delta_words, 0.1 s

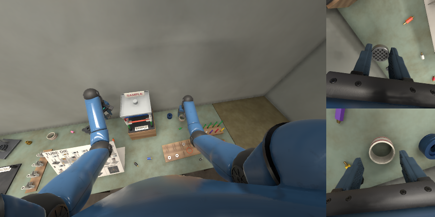R 182 832 534, 0 100 5, -100 0 8, 73. L -407 677 432, 0 100 2, -48 2 -88, 34. Base. Camera 902, 0 81 59, 100 0 0

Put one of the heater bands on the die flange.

R right 0 L down 5 near 1 tipnear 1 ccw 1 close 11 B500500500
